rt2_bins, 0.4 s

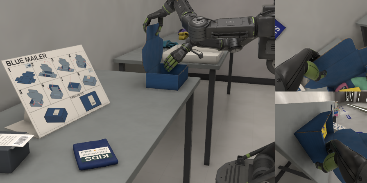R 589 -125 52, 64 5 -77, -3 100 4, 31, tips 15 24 125, 21 69 125, 4 70 126, -12 70 121, -28 73 109. L 648 27 286, 18 1 -98, -98 -1 -18, 31, tips 15 -24 125, 21 -70 125, 4 -69 125, -12 -71 121, -28 -73 110. Base. Camera 131 1619 466, 34 -89 -30, -94 -35 -1

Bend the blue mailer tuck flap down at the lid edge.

0 128 128 128 128 128 128 217 128 136 129 128 120 129 128 119 129 128 123 128 128 120 128 128 128 128 128 128 128 215 128 121 128 128 135 128 128 136 128 128 135 128 128 134 128 128 128 128
